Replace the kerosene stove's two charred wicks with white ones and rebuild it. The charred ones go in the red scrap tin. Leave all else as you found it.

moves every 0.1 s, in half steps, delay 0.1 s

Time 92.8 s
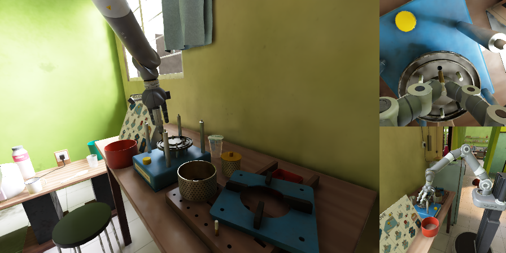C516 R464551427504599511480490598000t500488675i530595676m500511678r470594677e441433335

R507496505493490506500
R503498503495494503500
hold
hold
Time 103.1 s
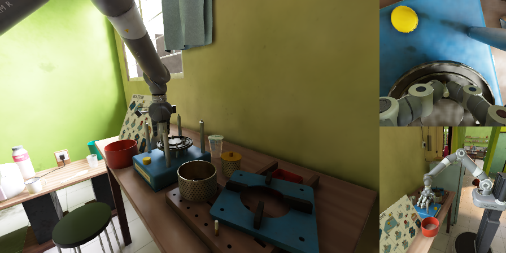C516 R465566427497600509474490596000t500490673i530594676m500513678r470594677e449443341

R500500498t500519491m500465481
Rt500507497m500487495
Rt500499500m500501500
R500502498t500498500m500502500
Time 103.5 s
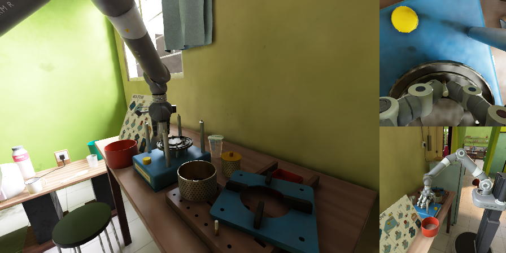C516 R465566427496600508474491596001t500489674i530594676m500514679r470594677e449443341

Rt500497499m500502499
Rt500497499m500502499
hold
Rt500499500
Ri500504498m500501500r500504498
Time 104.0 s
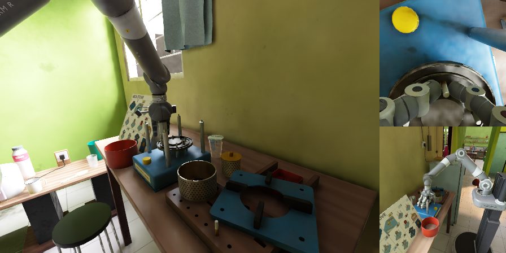C516 R465566427496600508474491596008t500485673i530594676m500517678r470594677e449443341

Rt500498502i500516491r500517491
Rt500496502i500517491r500520488
Rt500496502i500516490r500520487
Ri500515490r500514490
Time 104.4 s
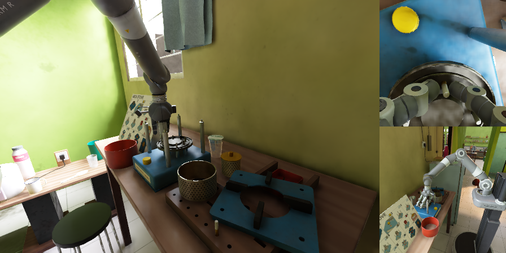C516 R465566427496600508474491596011t500483675i530609669m500518678r470610668e449443341

R500498500t500498501i500513490r500511492
R500490500496500499500i500510492r500507494
R498480502493500497500
R497466507491500496500i500504496r500503497
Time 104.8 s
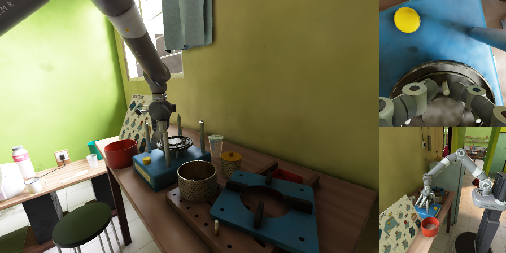C516 R465564427497600506474493596013t500481676i530621660m500518678r470622659e449443341

R499458513488502494500t500503500i500504497m500496500r500503497
R498472519491508496500t500505498i500502498m500492497r500502498
R495492524496510499500t500502500i500503497m500497500r500503497
R497506515500508500500t500506498i500499500m500490496r500502498
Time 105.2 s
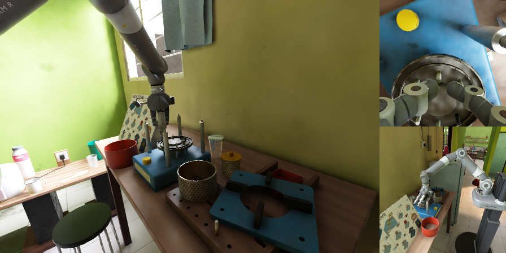C516 R465558430500600500478500598006t500484675i530623658m500513677r470621660e444441345

R501510506t500500501i500502499m500501501r500504496
R500512500t500504499i500498501m500493498r500502498
R498512500t500498501i500502499m500505502r500505496
R498516500r500503497
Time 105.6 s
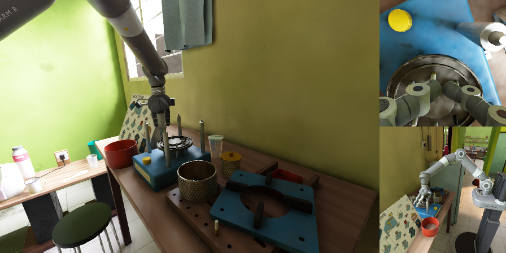C516 R465559431500600500481500598000t500486675i530623658m500509676r470620661e444443347

R498520500t500497502m500505502r500505496
R498526500t500496502r500502498
R498530500t500495503
R498532500t500494503
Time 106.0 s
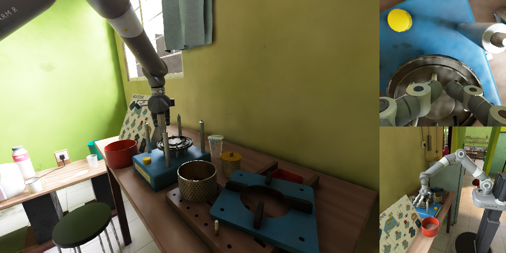C516 R465560431500600500481500598003t500487674i530624658m500514678r470624657e444444348

R498530500t500493504
R498526500t500493504
Rt500492505
hold
Rt500491505
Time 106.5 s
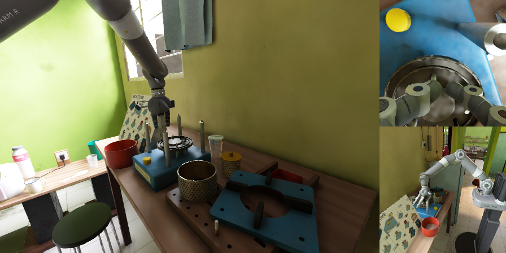C516 R465561431501600500481500598004t500486674i530624658m500514678r470624657e445444348

hold
R500528498t500491505
R500530498t500490505
hold
R500532498t500489505
hold
Rt500488505
R500530498
R500522498t500487505
R500510498e510502491
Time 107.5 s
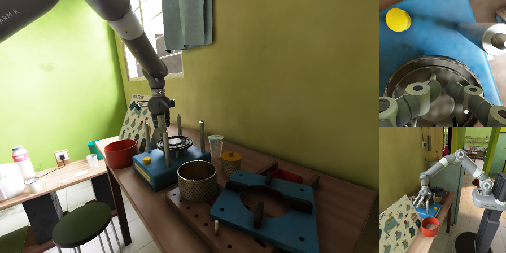C516 R465561432501600500480501598005t500486675i530624658m500514678r470624657e444444348

R499486496t500487504
R499456496
R500420500t500503499
R502406500t500508497
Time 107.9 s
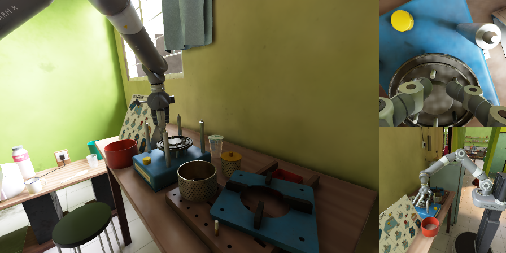C516 R464554431500600500480500598017t500474679i530624658m500514678r470624657e444442346

R507416505500494500500t500509497
R514434509498486500500t500503497m500504500
R519462510498478502500t500499499
R521484512500470500500t500498499m500504500
